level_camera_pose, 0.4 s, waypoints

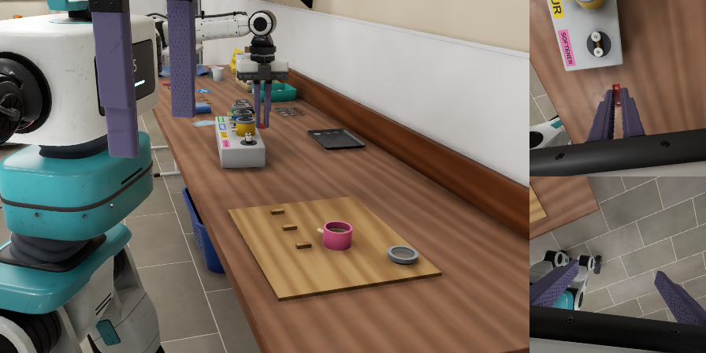R -101 139 515, 0 100 0, -23 0 -97, 128. L -2 387 1437, 0 100 -1, 99 0 15, 11. Base. Camera 531, 0 35 94, 100 -1 0
R475535379500600500477500403128 L499597609500600499599500515011 B500500500

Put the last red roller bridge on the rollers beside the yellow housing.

L490597628500600499599500514006
